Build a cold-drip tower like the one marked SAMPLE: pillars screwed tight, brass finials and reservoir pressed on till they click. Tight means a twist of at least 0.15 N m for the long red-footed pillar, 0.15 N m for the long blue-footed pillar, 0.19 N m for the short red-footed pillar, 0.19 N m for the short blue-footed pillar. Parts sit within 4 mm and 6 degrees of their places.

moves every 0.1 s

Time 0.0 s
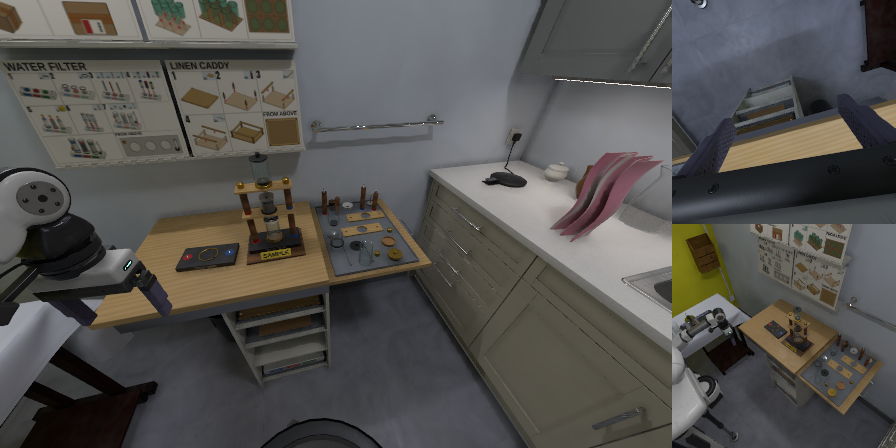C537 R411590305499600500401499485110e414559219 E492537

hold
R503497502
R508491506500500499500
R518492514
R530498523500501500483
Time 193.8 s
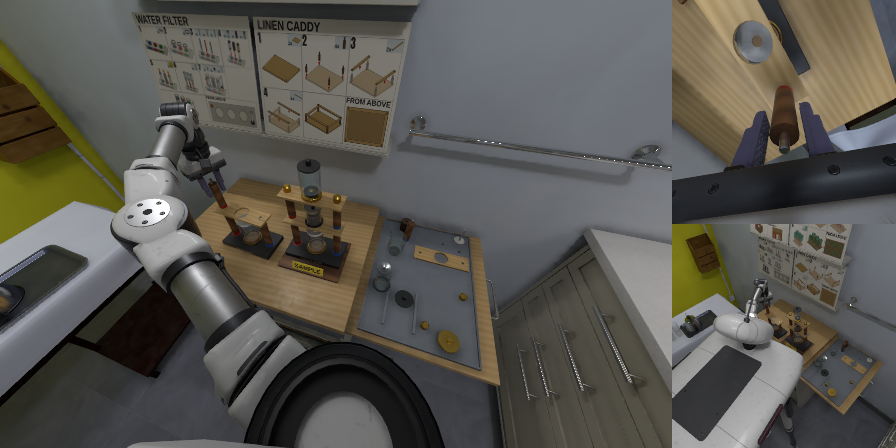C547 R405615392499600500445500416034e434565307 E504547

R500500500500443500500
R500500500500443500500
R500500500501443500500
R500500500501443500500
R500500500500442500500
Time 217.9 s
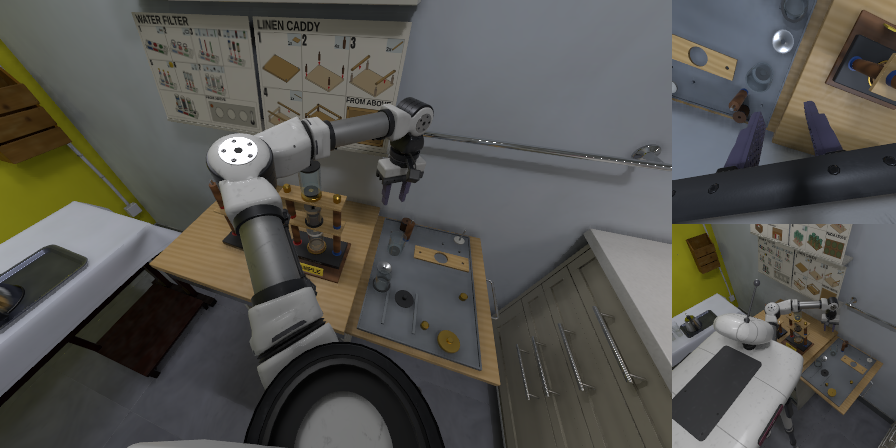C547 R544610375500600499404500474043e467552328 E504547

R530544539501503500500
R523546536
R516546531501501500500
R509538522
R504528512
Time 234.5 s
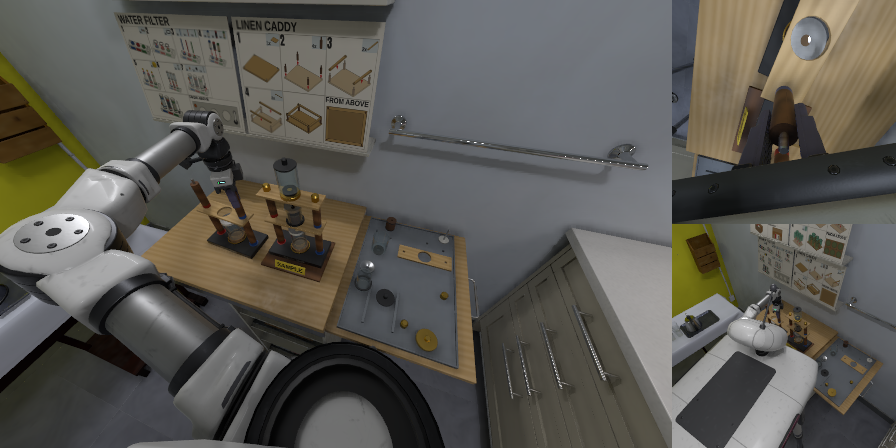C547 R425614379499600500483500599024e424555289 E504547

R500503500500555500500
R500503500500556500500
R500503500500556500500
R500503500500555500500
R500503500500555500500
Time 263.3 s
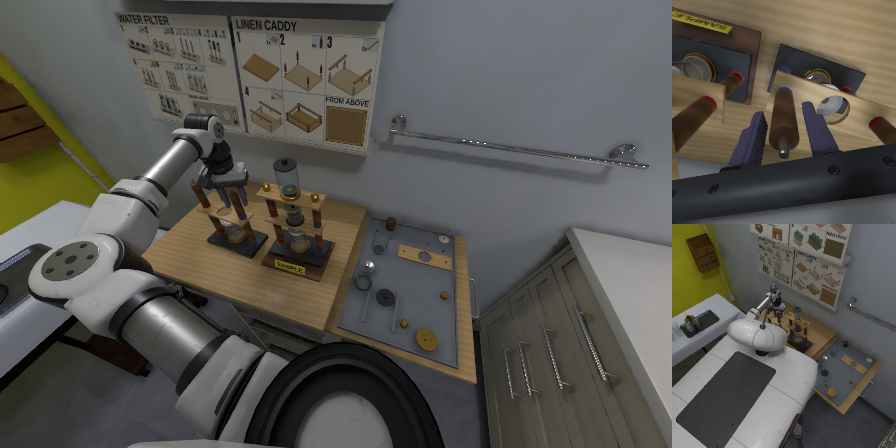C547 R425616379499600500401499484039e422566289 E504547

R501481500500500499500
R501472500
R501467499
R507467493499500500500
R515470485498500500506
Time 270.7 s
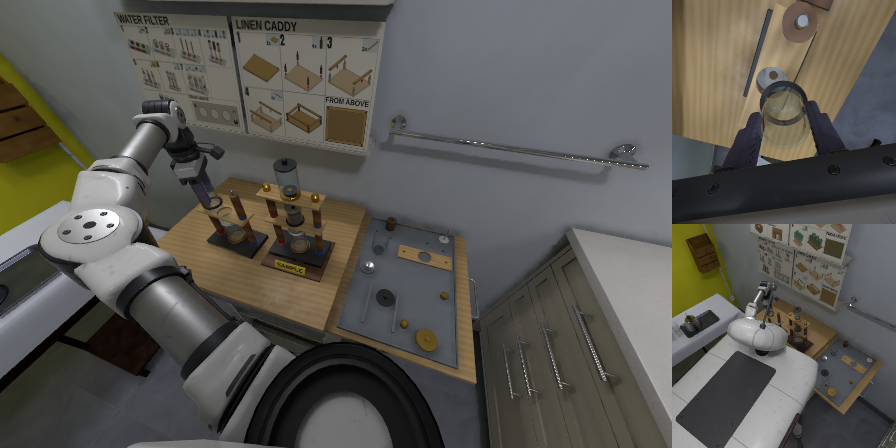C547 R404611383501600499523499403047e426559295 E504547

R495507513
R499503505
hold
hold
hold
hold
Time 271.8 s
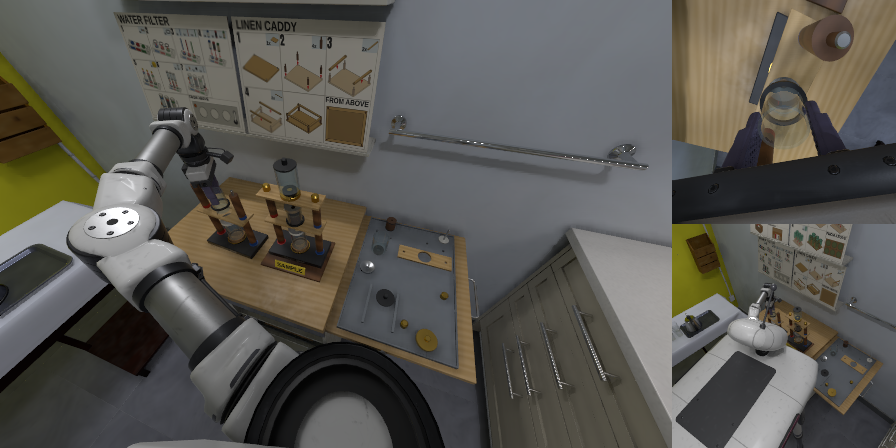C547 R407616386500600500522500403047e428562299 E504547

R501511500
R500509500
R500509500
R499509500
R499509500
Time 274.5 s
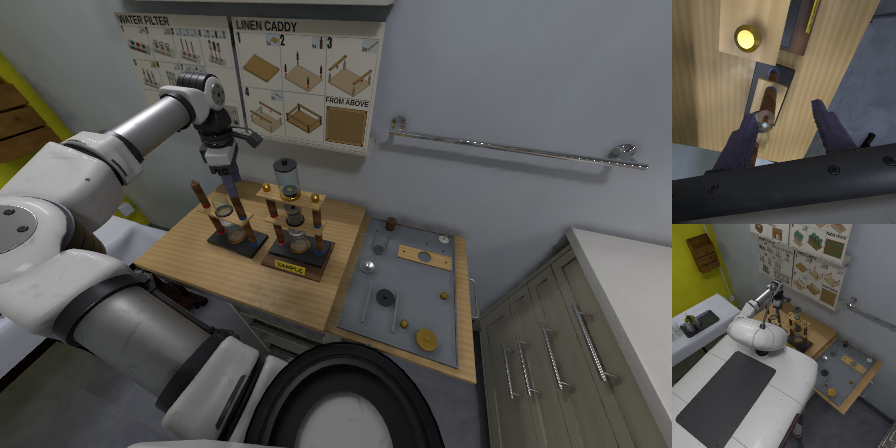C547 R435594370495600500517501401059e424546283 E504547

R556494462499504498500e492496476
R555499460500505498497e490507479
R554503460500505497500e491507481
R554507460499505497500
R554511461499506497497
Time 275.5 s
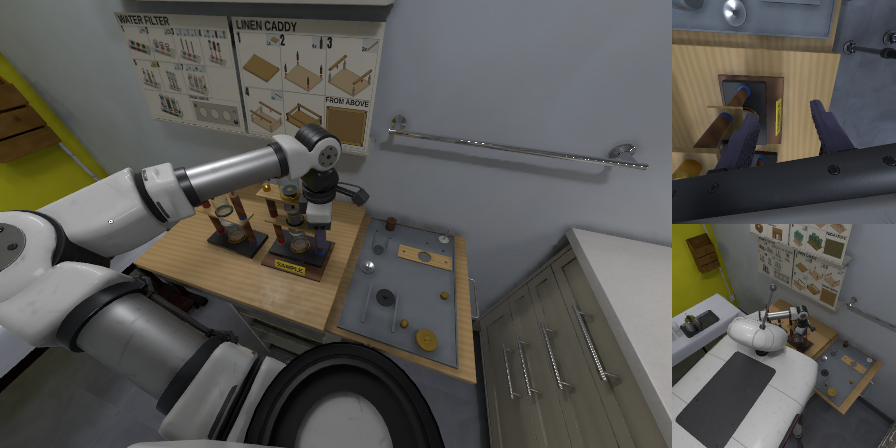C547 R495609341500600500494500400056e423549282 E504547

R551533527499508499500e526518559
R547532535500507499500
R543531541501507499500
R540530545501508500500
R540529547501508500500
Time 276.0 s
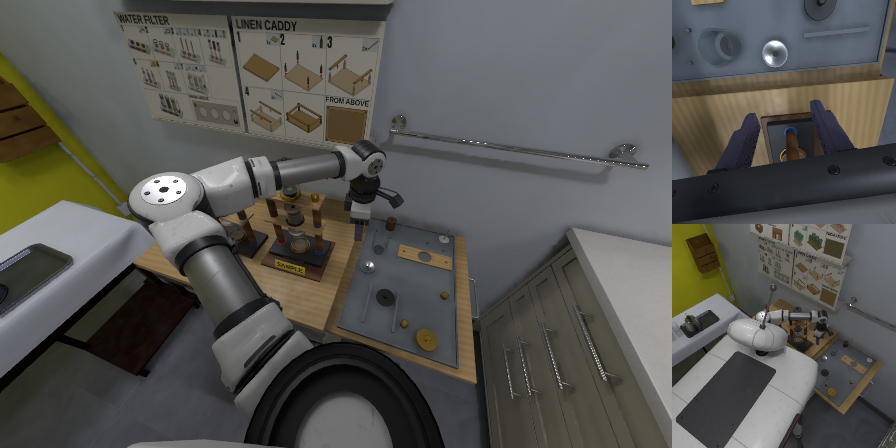C547 R520625361500600499480499402056e441558312 E504547

R539528548501508499500
R538527548501507499500
R538527549501507500500
R538527550501507500500
R538528549501506499500
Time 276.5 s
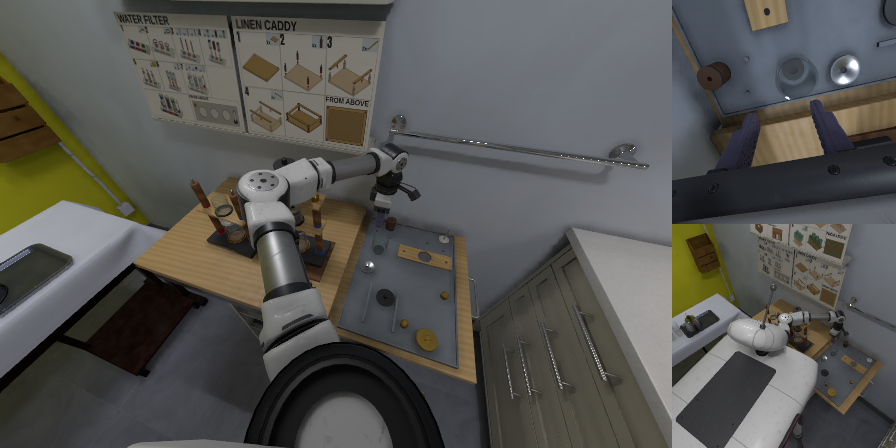C547 R541640387500600499467499406056e467570331 E504547

R536529548501505499500
R533530545502505500500
R529529540502504500500
R520526528
R511521517
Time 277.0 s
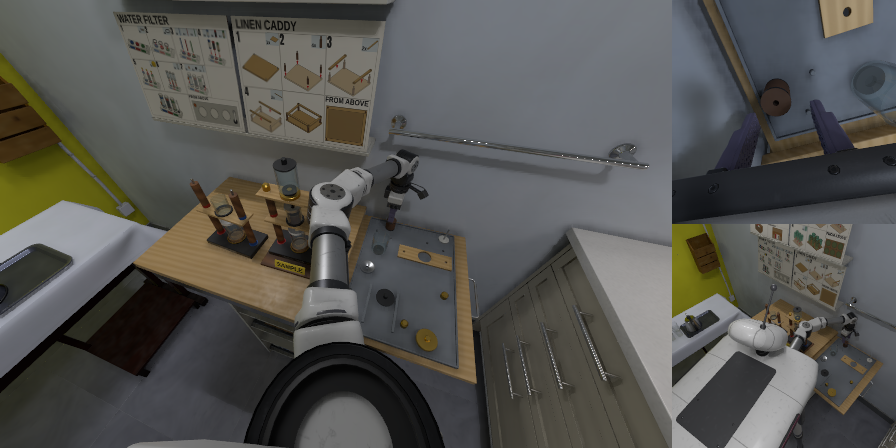C547 R556655406500600499461499408056e497582338 E504547

R504512509
hold
hold
hold
hold
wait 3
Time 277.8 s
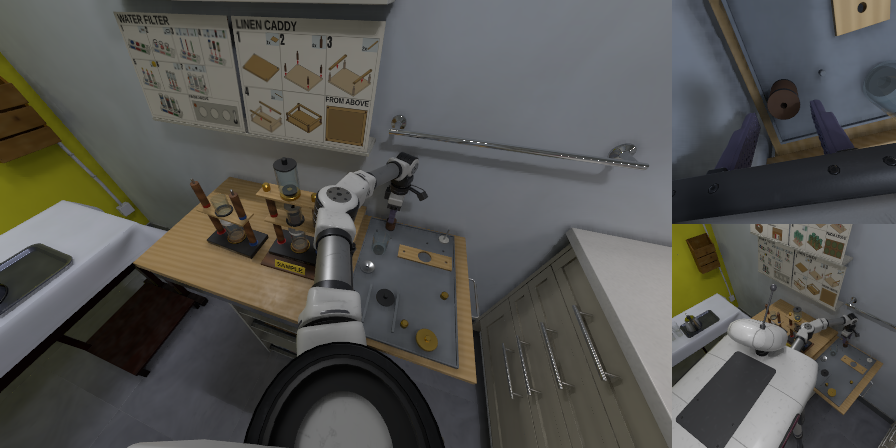C547 R557657407500600500461500408056e500584338 E504547

R501511500
R501523500
R501527500
R501522500500500500496
R501513499
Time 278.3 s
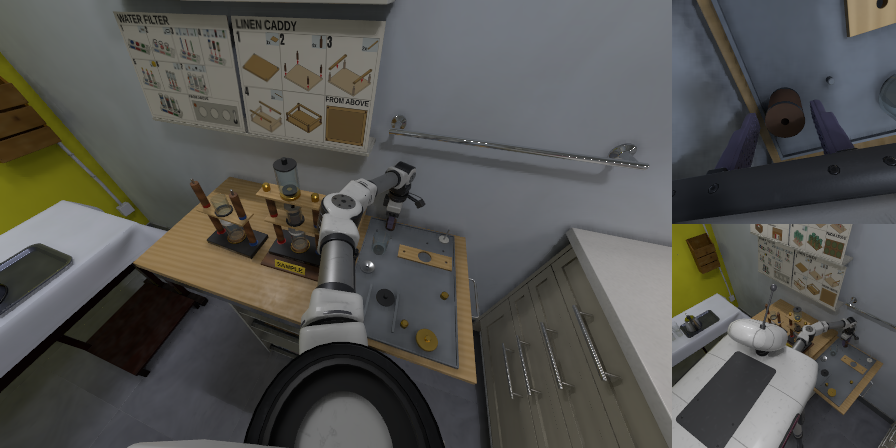C547 R557667407500600500461500408056e503589338 E504547

hold
hold
R499499501500500500496
hold
R500500500500500500496
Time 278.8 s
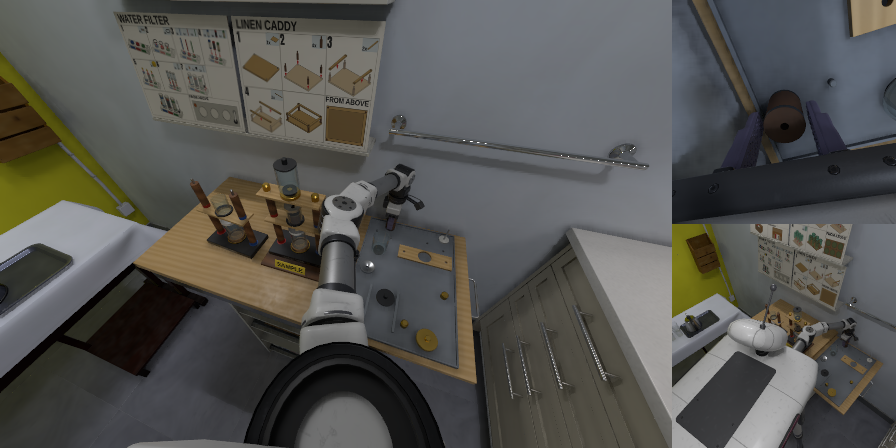C547 R557668408500600500461500408048e503590338 E504547

hold
R500500500500500500496
hold
R500500500500500500496
hold
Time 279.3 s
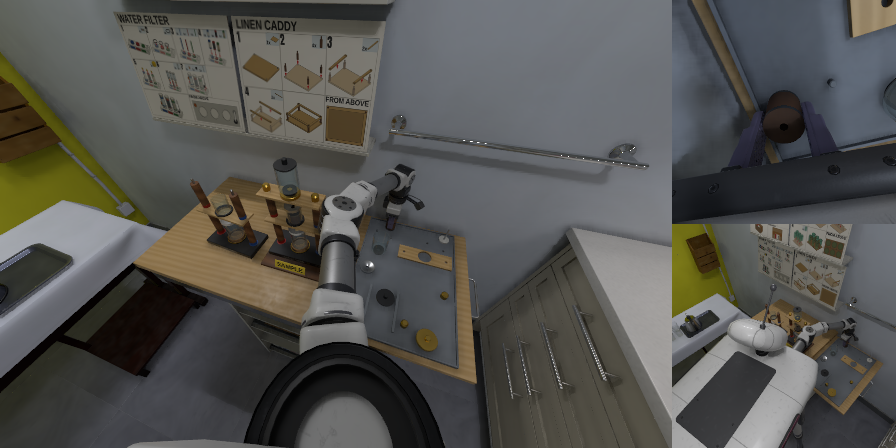C547 R557668407500600500461500408038e503590338 E504547

R500500500500500500496
hold
R500500500500500500496
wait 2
R500490500
R500479499
R501469492500499500500
R504464483500497500500
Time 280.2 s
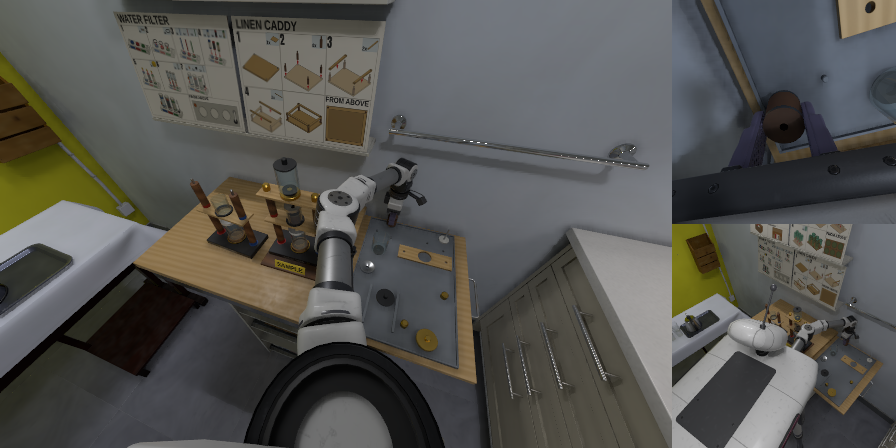C547 R557660406500600500462501408037e499585338 E504547

R506458472499490500500
R509455462499482500500
R513459460499479500500
R517468463499479500500
R526484466499479500500
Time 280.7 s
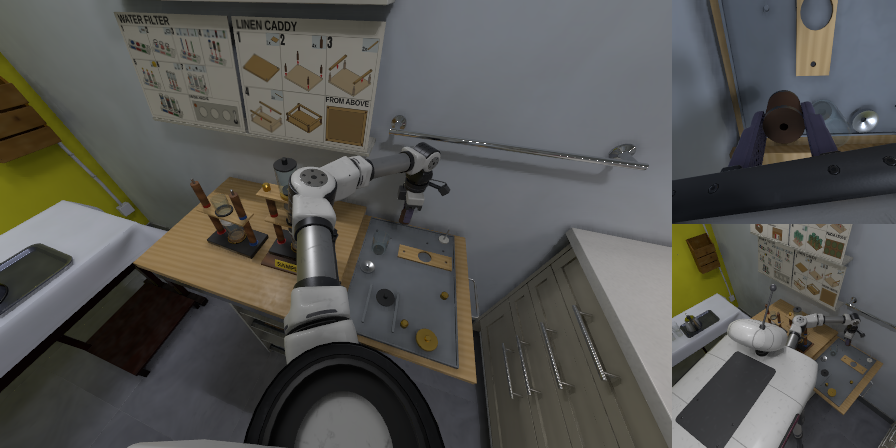C547 R563639388500600501491501400037e488571337 E504547

R535499468499479501500
R544510468499480501500
R549514472499481500500
R547515486500484499500
R542514504500488499500
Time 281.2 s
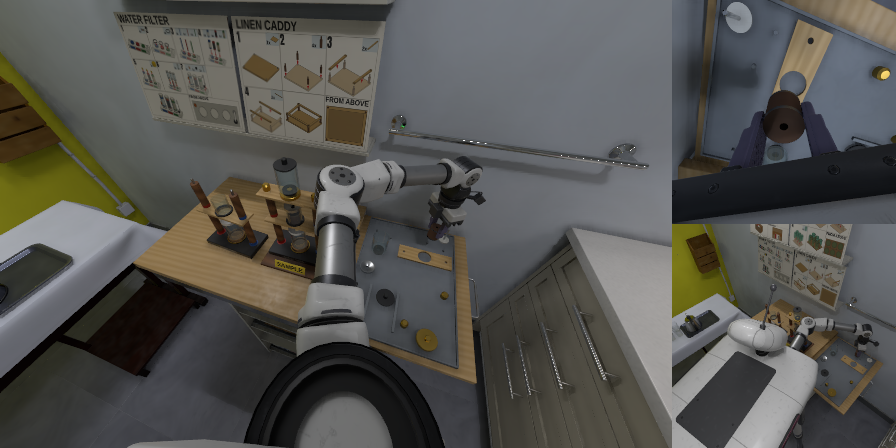C547 R586643374500600500527500404037e504572338 E504547

R537512523500491500500
R532510534501493500500
R523507532
R514504525
R506501514
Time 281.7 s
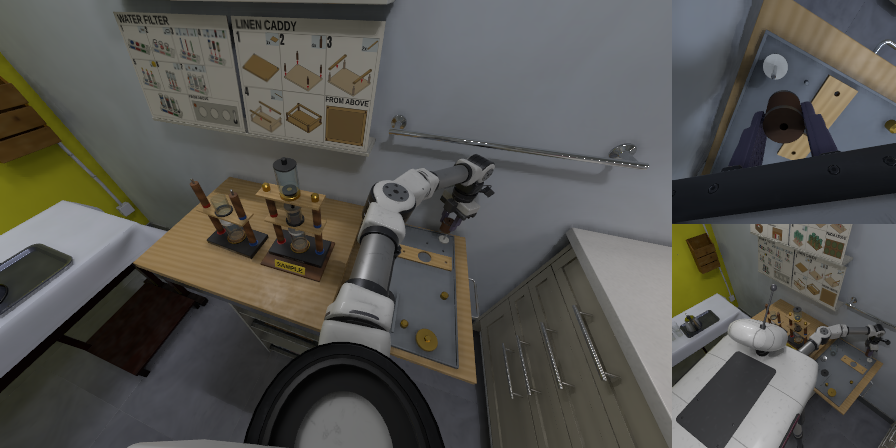C547 R600648386500600499537500407037e529579334 E504547

hold
hold
R500500501
hold
R500500500
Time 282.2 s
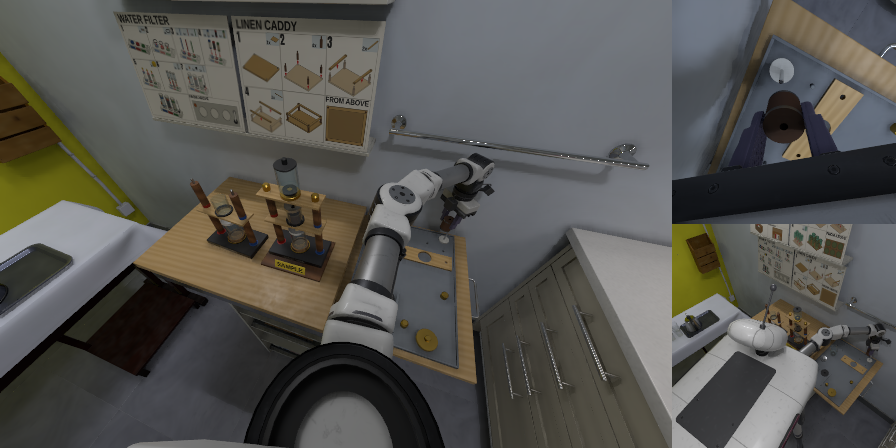C547 R601648388500600500536500407037e530579334 E504547

hold
hold
R506501502
R512502504
R514506504
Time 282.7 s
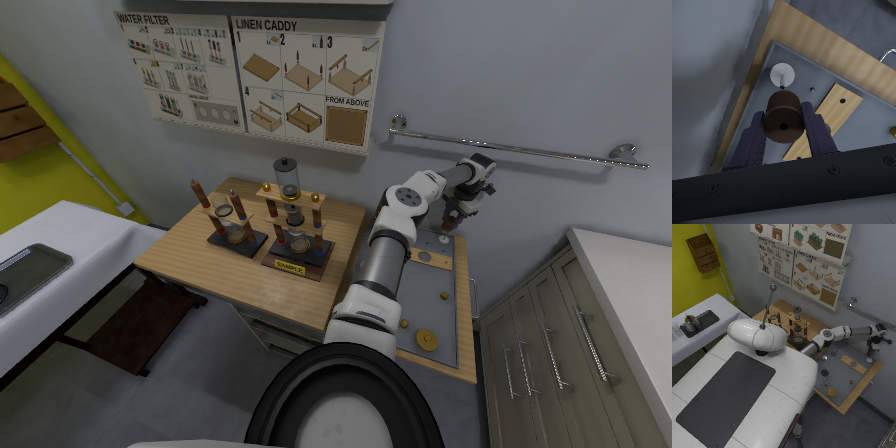C547 R604649389500600500536500407037e535580332 E504547

R512509504501500499500
R507513503
R502516501
R500519500
R500519500
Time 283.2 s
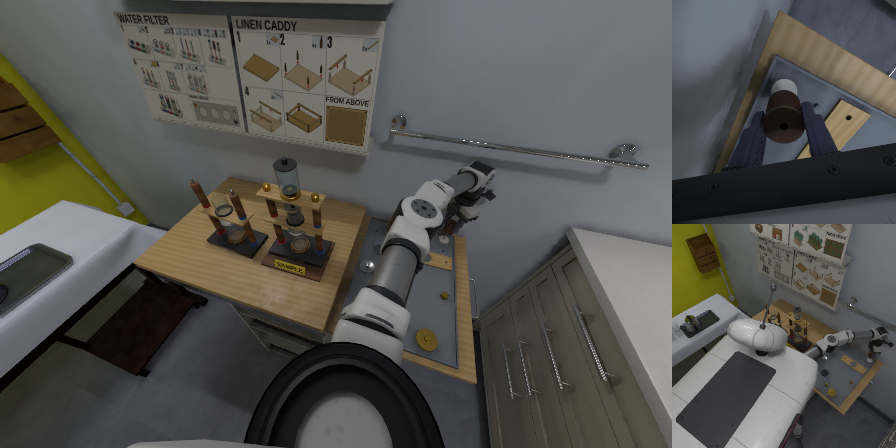C547 R607656390501600501536500407037e541585329 E504547

R500519500
R500518501
R500518500
R500517500
R500510501
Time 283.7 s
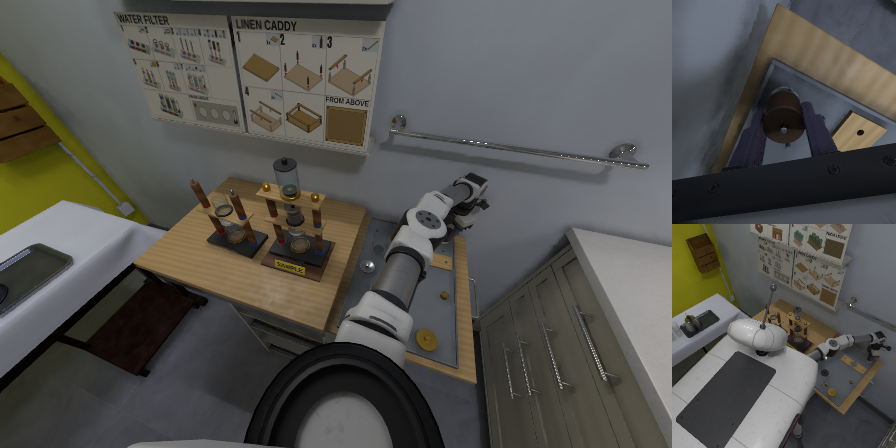C547 R607666390501600501536500407037e544591326 E504547

hold
hold
R500500500
R500500500500500500514
R500500500500500500510
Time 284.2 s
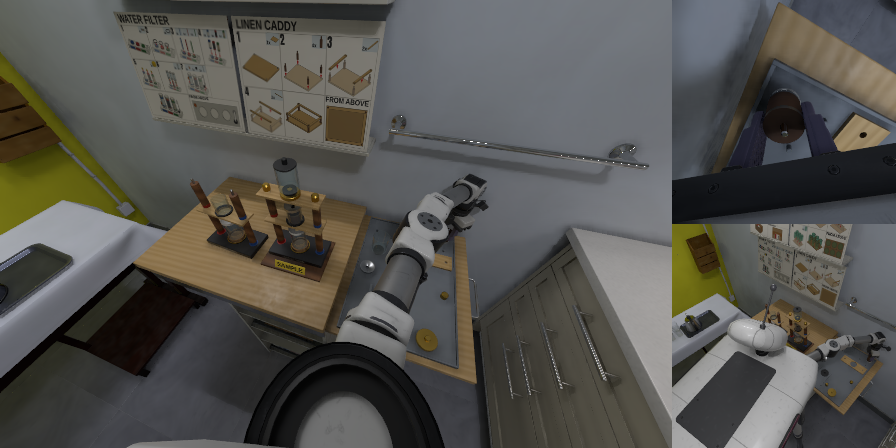C547 R607667390501600501536500407037e545591326 E504547

hold
hold
hold
hold
R500499500
R500493500
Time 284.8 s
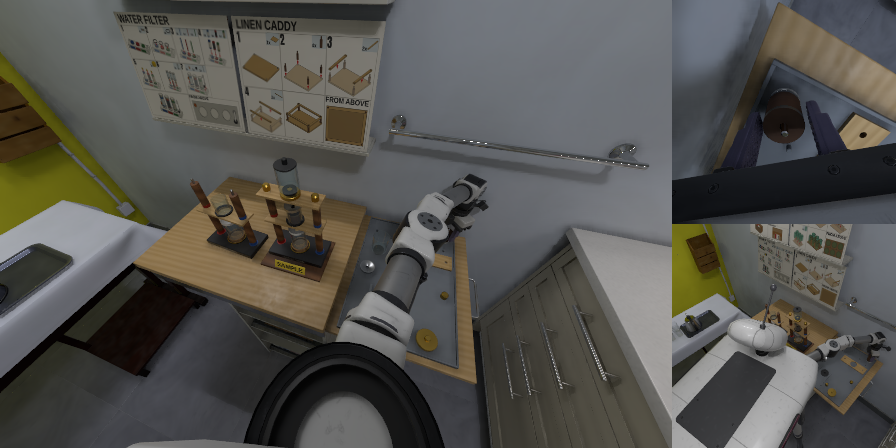C547 R607667390501600501536500407047e544591326 E504547

R500487500
R500484500
R500485500500499500496
R500491499
hold
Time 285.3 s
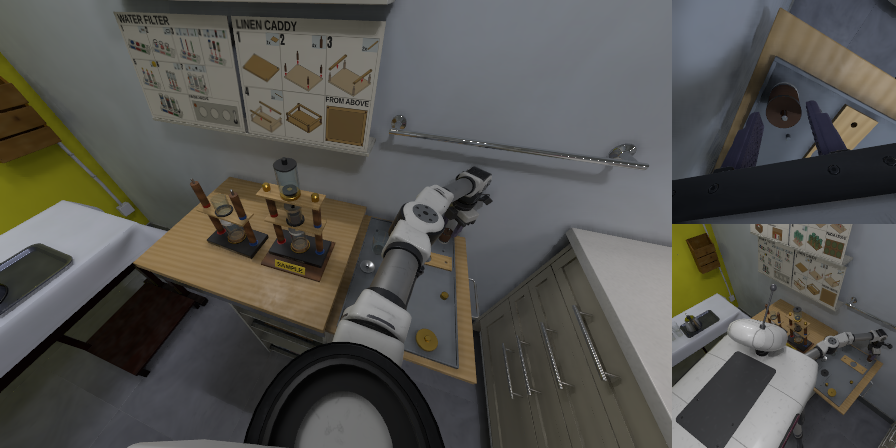C547 R607660390501600501537501407047e542587328 E504547

hold
R500500501500500500496
hold
R500500500500500500496
hold
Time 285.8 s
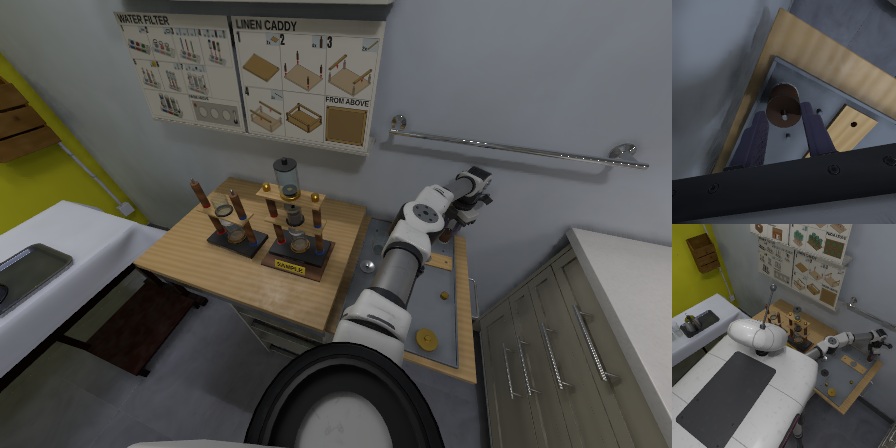C547 R607660390501600501537500407035e542587328 E504547

R500500500500500500496
hold
R500500500500500500496
hold
R500500500500500500496
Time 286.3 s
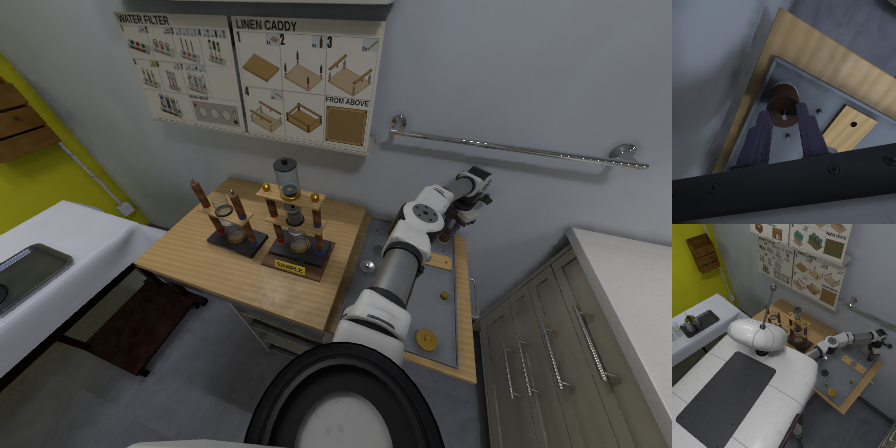C547 R607660390501600501537500407027e542587328 E504547

hold
R500500500500500500496
hold
R500500500500500500496
hold
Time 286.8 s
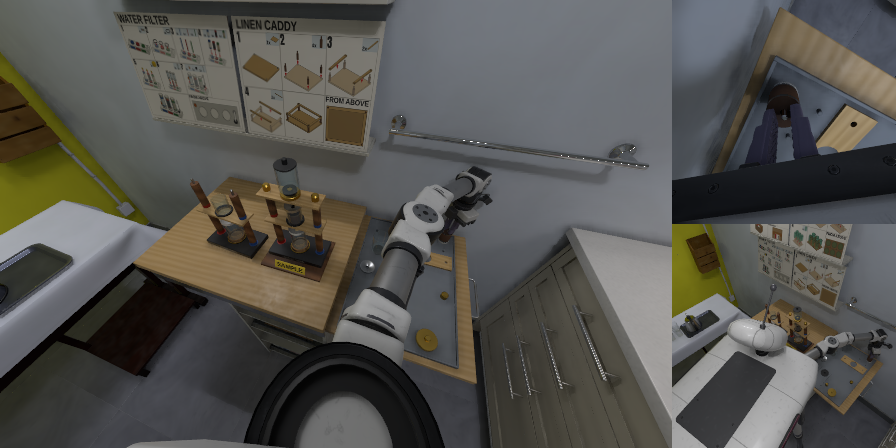C547 R607660390501600501537500407015e542587328 E504547

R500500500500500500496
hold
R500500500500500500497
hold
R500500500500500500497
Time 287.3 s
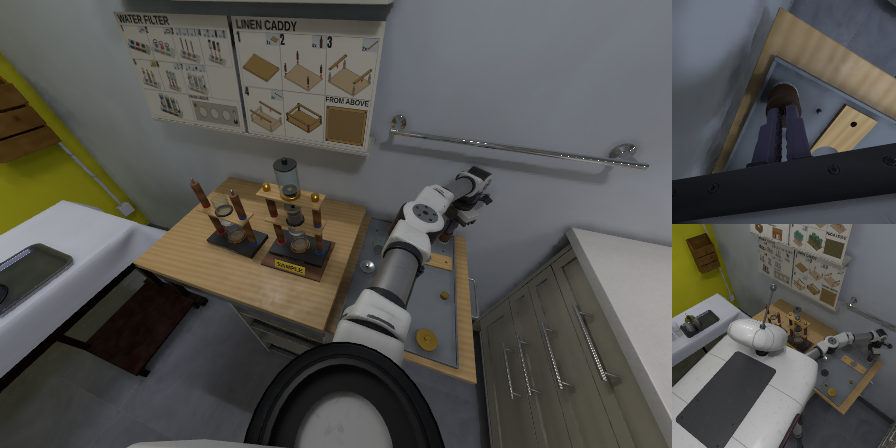C547 R607660390501600501537500407007e542587328 E504547

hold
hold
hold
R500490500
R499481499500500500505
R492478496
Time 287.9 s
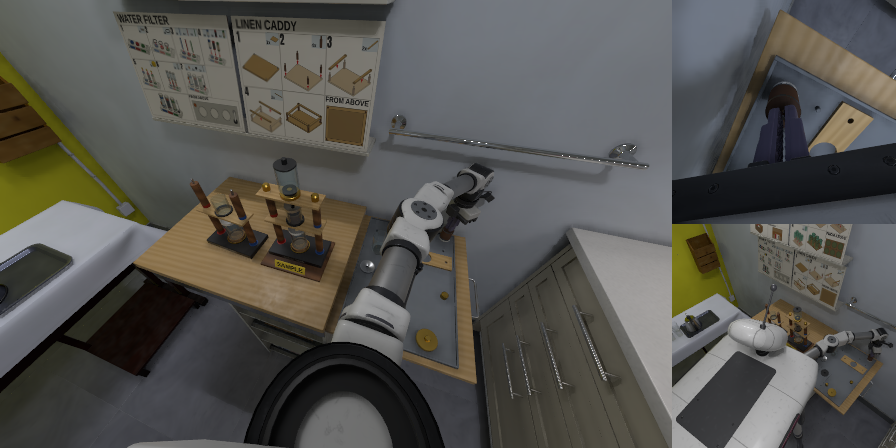C547 R607656390501600501537501407005e540585329 E504547

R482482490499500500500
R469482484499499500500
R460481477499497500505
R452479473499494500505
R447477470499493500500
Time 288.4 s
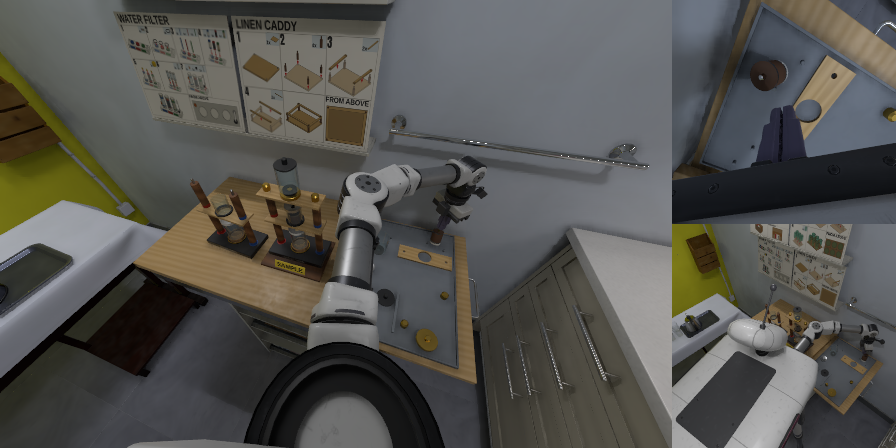C547 R590645381501600502541501409001e510575338 E504547

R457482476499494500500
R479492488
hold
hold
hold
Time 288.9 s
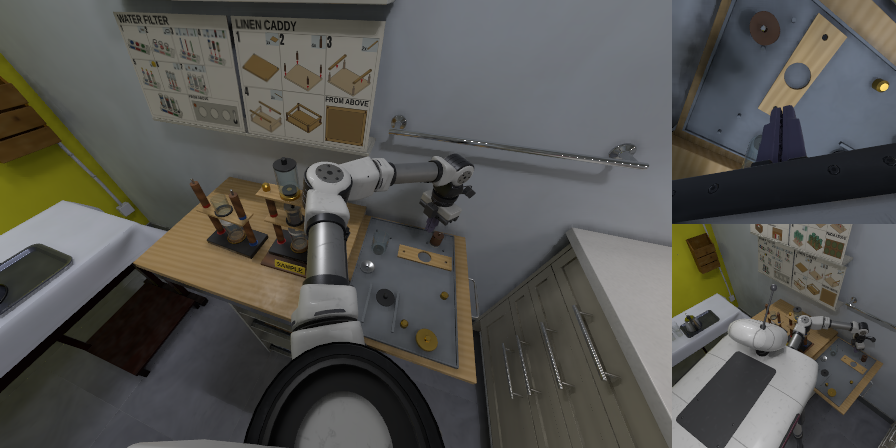C547 R578641375501600501546500411001e496570338 E504547

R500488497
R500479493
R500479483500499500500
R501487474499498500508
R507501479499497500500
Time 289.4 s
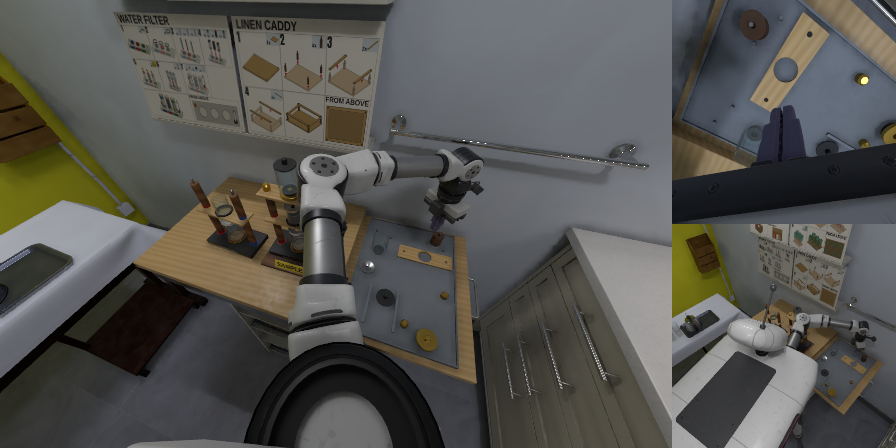C547 R579633368501600501547500412001e493565337 E504547

R514514490500497500521
R522522509500496501500
R527524528499495501522
R530525540499495500500
R528526545500495500500
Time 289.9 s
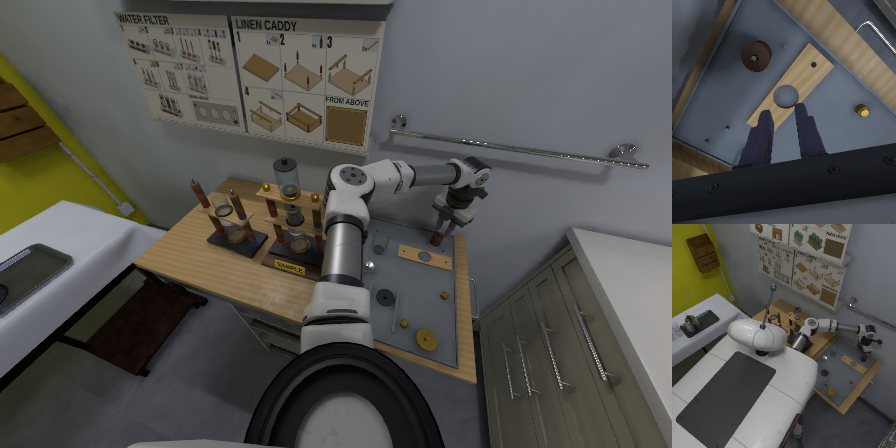C547 R591643375500600499554499416024e509573338 E504547

R522522537
R515517525
R507509513
hold
R500500501
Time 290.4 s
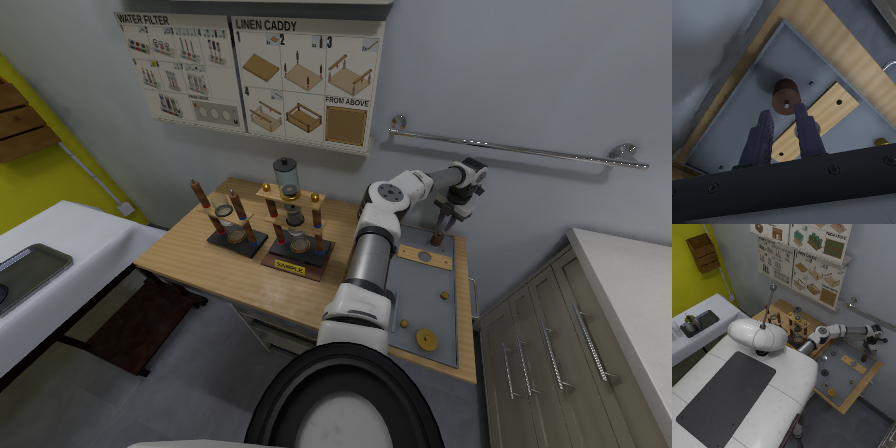C547 R597651387500600499556499417024e525580335 E504547

hold
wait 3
R500500499
hold
hold
hold
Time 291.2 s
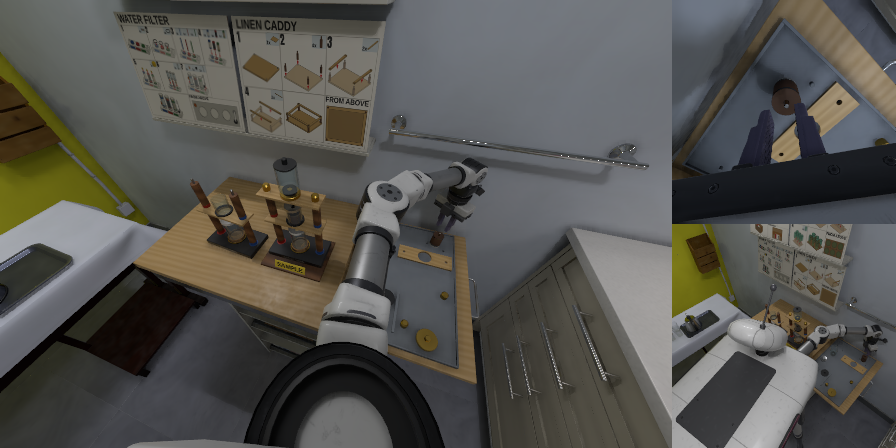C547 R597651387500600500556500417024e524580335 E504547

R500511498
R499521497
R499523498
R500517500501500500496
R500509499
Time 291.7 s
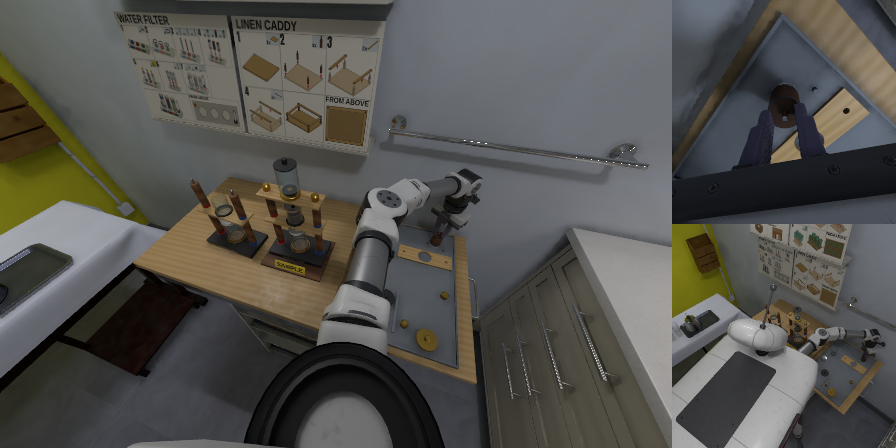C547 R597660386500600500556500417024e524584335 E504547

R500503499500500500500
hold
hold
R500499500500500500496
hold
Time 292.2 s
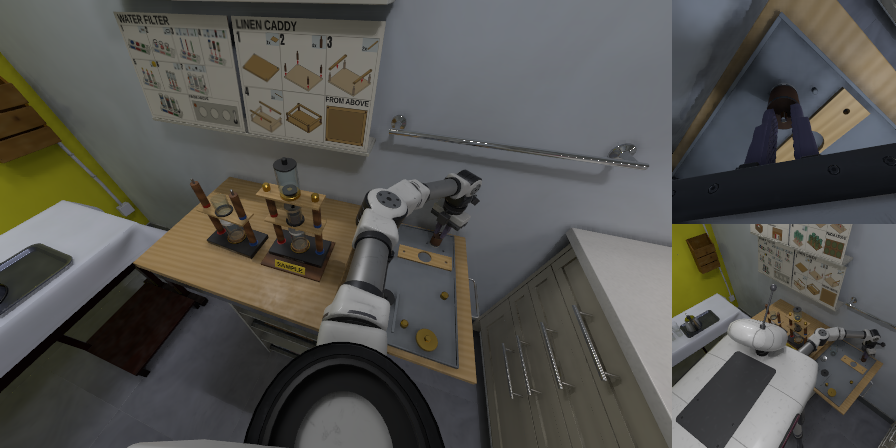C547 R597660386500600500556500417016e524584335 E504547

R500500501500500500496
hold
R500500500500500500497
hold
R500500500500500500497
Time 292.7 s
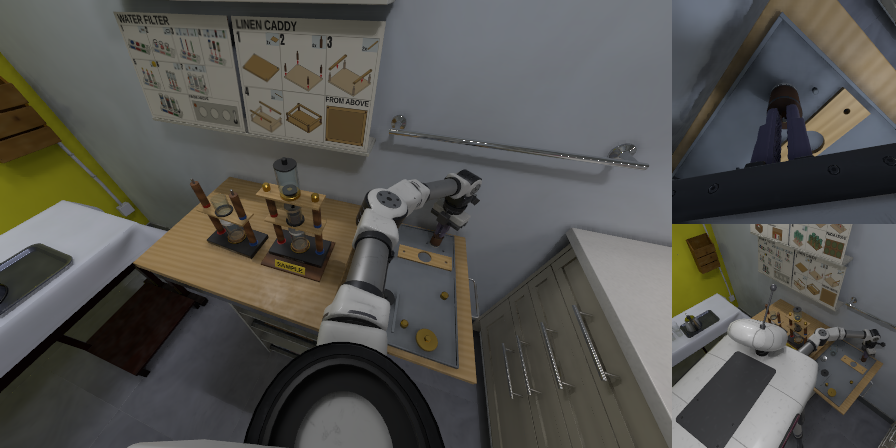C547 R597660386500600500556500417008e524584335 E504547

hold
hold
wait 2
R500490500
R499480499
R492475495
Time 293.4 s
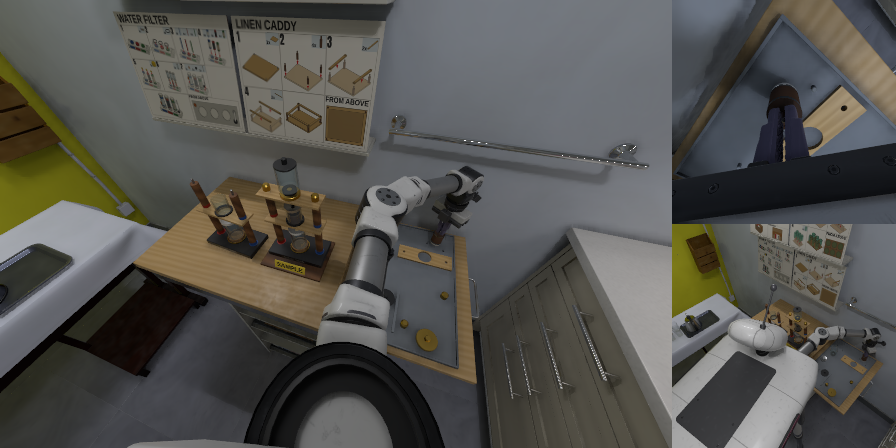C547 R597656386500600500556500417005e523582335 E504547

R483476489
R470472483500498500500
R460468476499496500500
R452466471499494500500
R449467469499493500500
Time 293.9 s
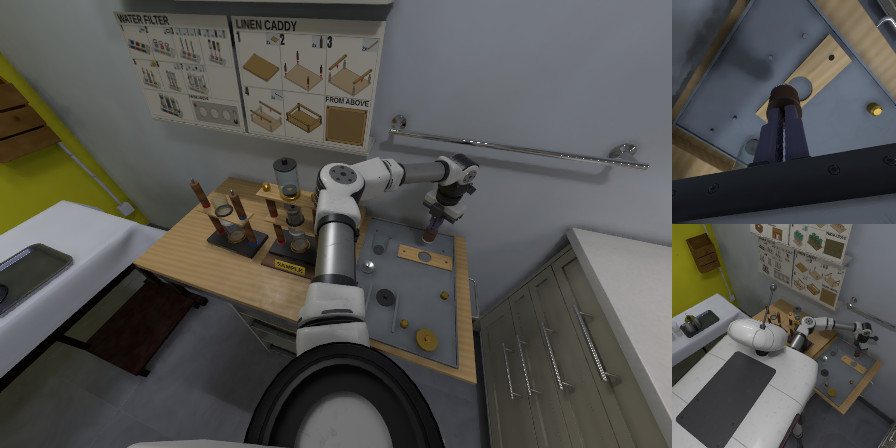C547 R580640375500600501560501420005e498569338 E504547

R447468468499492501500
R446470468499491501500
R445472469499491500500
R444474470498490500500
R443476471498489501500
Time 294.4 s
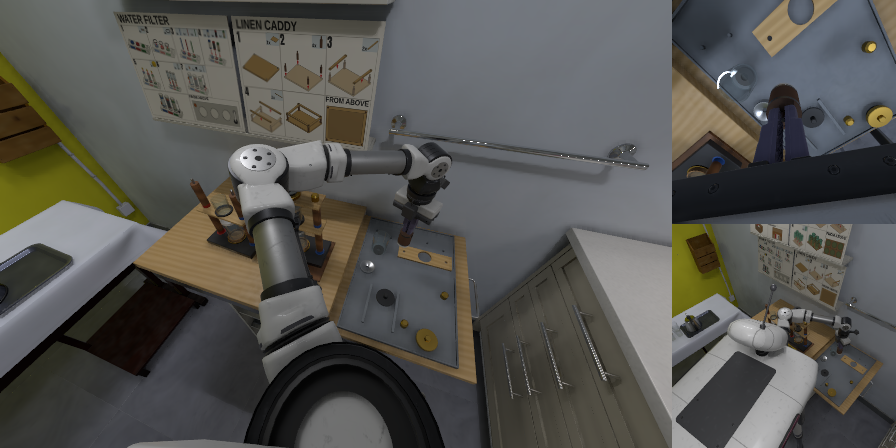C547 R551624359501600501573500431005e466556328 E504547

R442477473499489501500
R440477476499489500500e447487459
R438477480499488500500e448490454
R436478486499488500500
R436478491499488500500
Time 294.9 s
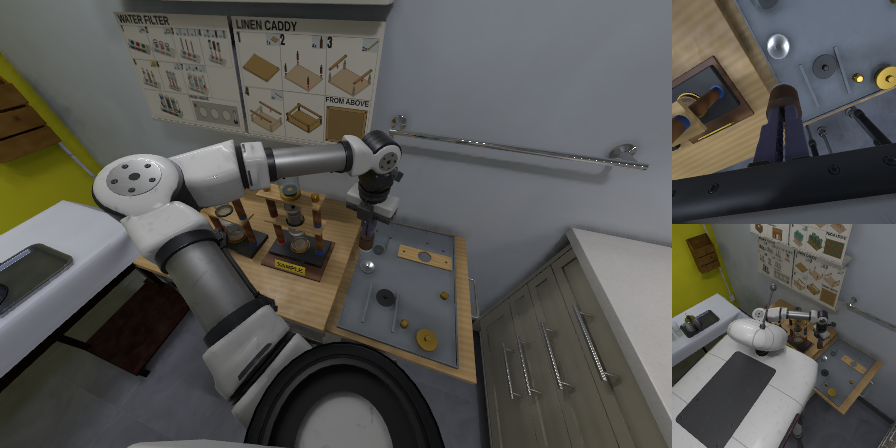C547 R518612347500600501586500448005e438548305 E504547

R435477497500487501500
R435477502500487501500
R435478506499487500500
R436478511499487500500
R436478514498488501500
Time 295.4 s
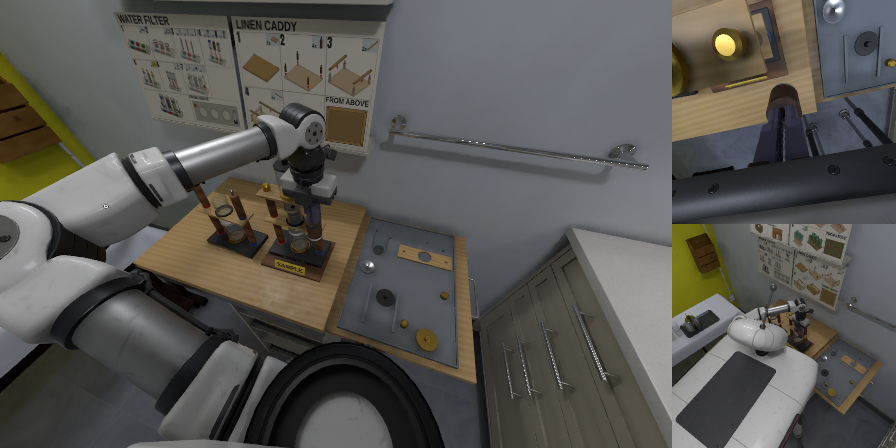C547 R486601348500600500595499468005e423546281 E504547

R437478517498488501500
R437480520498488501500
R438481522498488501500
R438481525498489501500
R439483527498489501500
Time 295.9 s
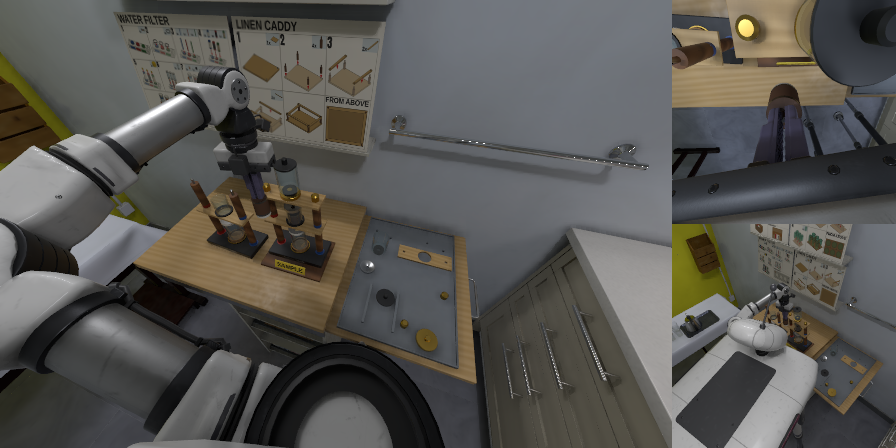C547 R449589359500600495600499492005e422544277 E504547

R440485530499490501500
R440489532501491501500
R441496533502492501500
R443504533502492501500
R454517529503494502500
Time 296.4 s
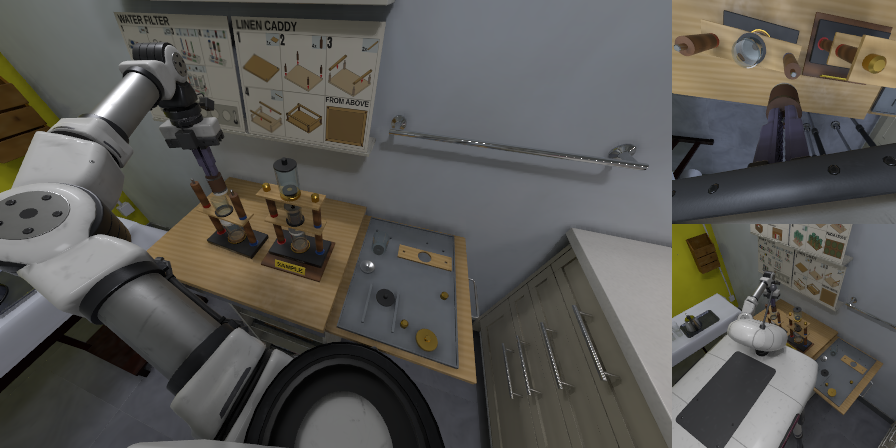C547 R417585376502600495600499509005e428547291 E504547

R467528523504496502500
R481531514504498502500
R493526507
R498515502
R500506501
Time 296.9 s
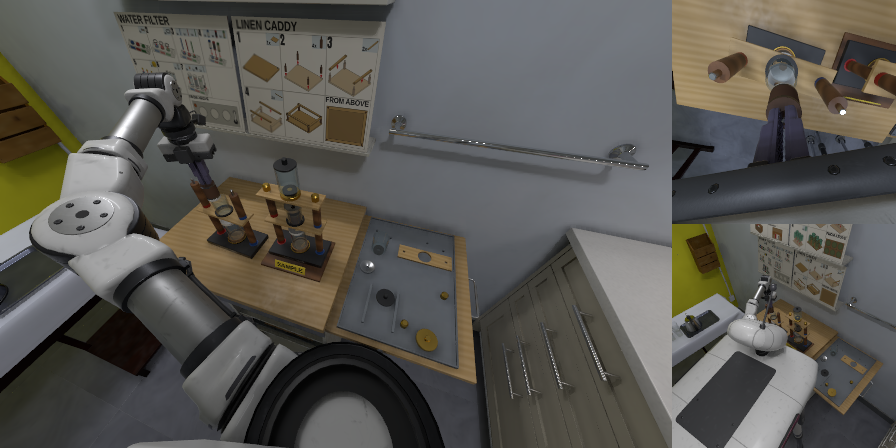C547 R408597382500600500599500513005e428554296 E504547

hold
hold
R500506508503500500500
R499514514506500501500
R499518510
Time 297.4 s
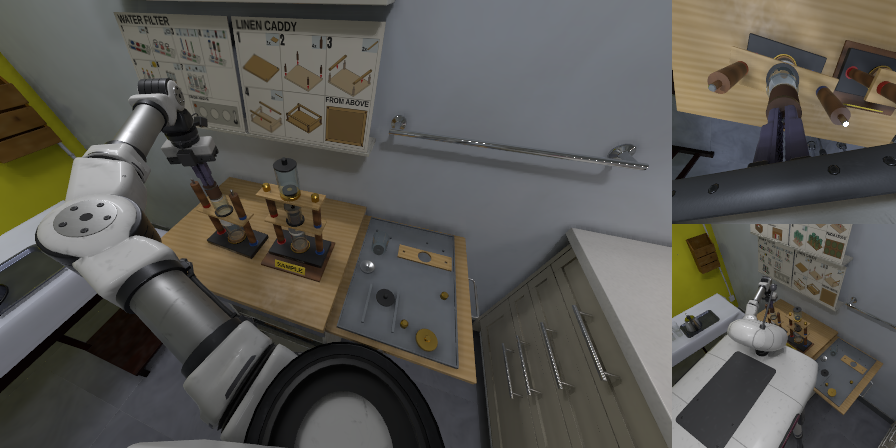C547 R407601385499600504599500513005e428556296 E504547

R500518503
R500517500
R500517500
R500518500
R500518500
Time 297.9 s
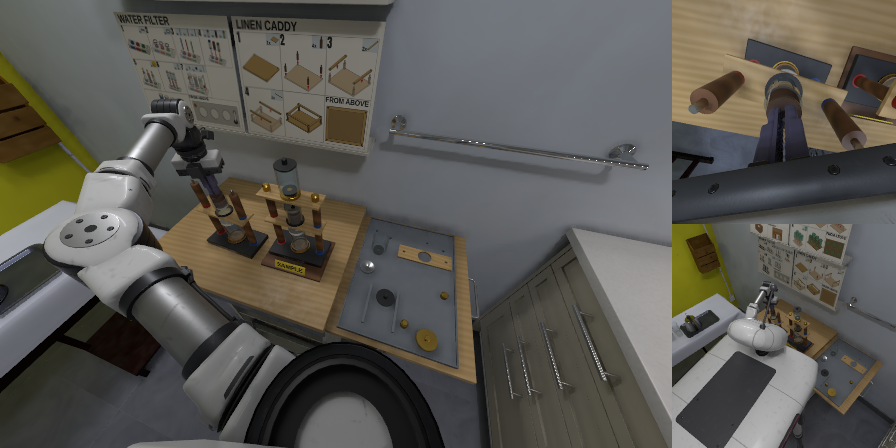C547 R407611386499600505599500513005e426561295 E504547

R499517500
R499517500
R500517499
R500515500
R500509500
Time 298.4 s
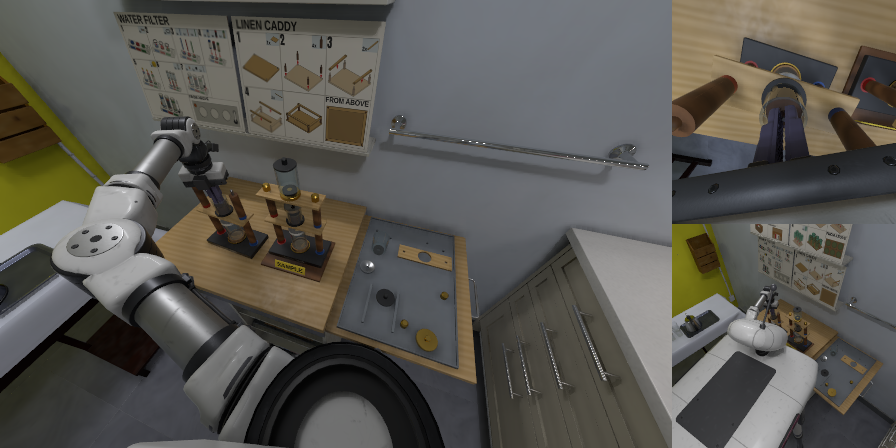C547 R407620386499600505599500513005e425565295 E504547

hold
hold
R500496499
R500487499
R500478500
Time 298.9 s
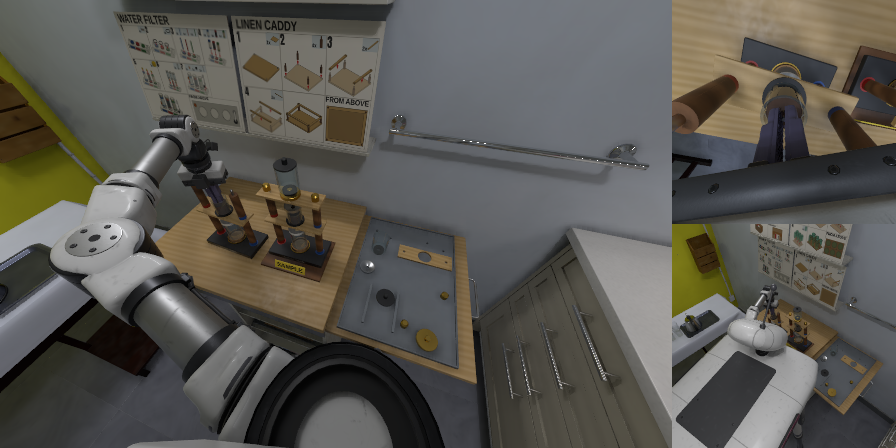C547 R407617386499600505599500513005e425564294 E504547

R501474500
R501473500
R500475500
R499476500
R500479500
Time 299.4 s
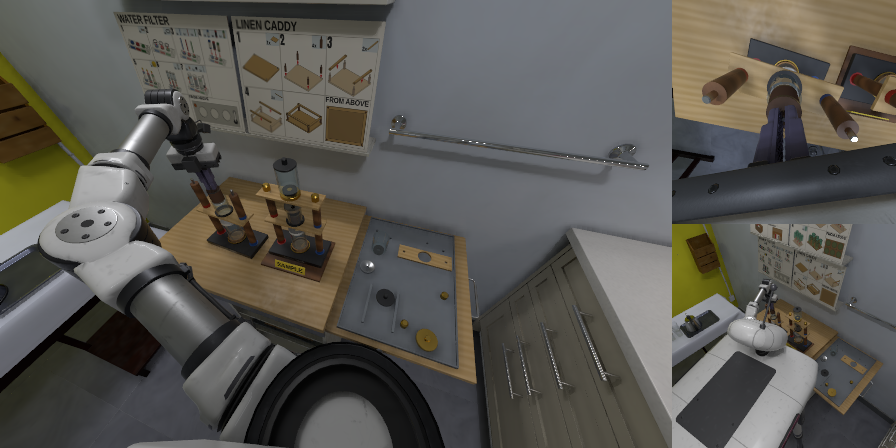C547 R407604386499600505599500513005e427557296 E504547

R501488501
R500496501
hold
hold
R500502499502500500500
